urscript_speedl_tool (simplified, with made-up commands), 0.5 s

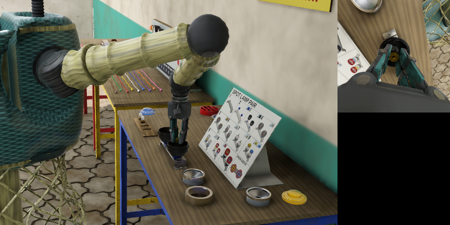R 58 635 1641, 1 100 1, -91 0 41, 22. Base. Camera 751, 1 31 95, 100 -3 0

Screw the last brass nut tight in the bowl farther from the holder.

speedl(in_tool([-0.002, 0.003, 0.024, 0.00, 0.00, 0.00]), a=5)
rq_move(214)
set_base([0.000, 0.000, 0.000])
